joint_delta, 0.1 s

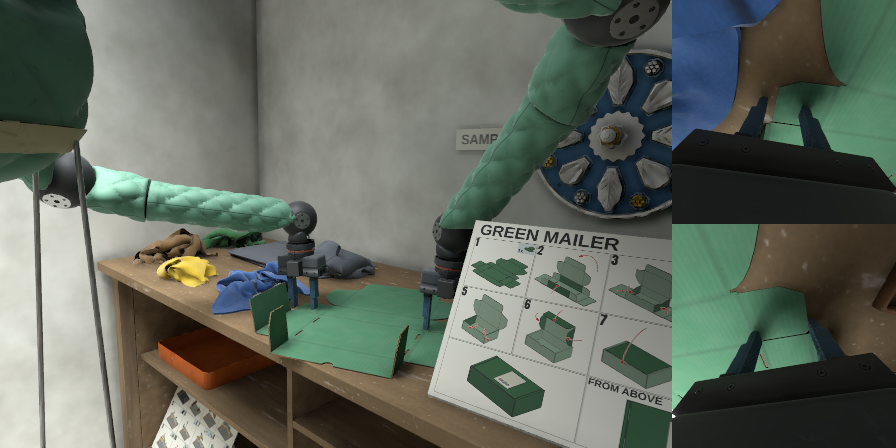R joints 74 62 -118 88 84 -45 40, 672 -532 15, 1 6 -100, -18 -98 -6, 66. L joints 50 3 -78 66 52 -78 50, 751 -196 14, -1 -6 -100, -19 -98 6, 45. Torso joints 936. Base. Camera -294 -523 379, 96 23 -15, 23 -97 1

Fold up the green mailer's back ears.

R498500502499507503495499 L499496501495500505498499 B500500500
